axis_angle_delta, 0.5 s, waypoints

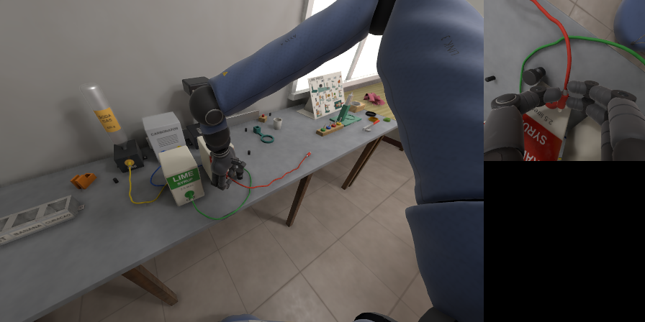R 611 10 75, 25 -8 -97, -80 54 -25, 7, tips 0 -16 158, 15 14 160, -15 14 161. Base. Head -5 40. Camera 141 -10 567, 76 -6 -65, -8 -100 0

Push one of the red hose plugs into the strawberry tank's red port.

position: -0.1 -0.2 -2.0; rotation: 0.00 -0.01 -1.00 16.9; gripper: 0.0; thumb: 0.0 0.5 -0.3; index: 0.0 -0.4 -0.2; middle: 0.0 -0.6 -0.3
base: 0.0 0.0 0.0
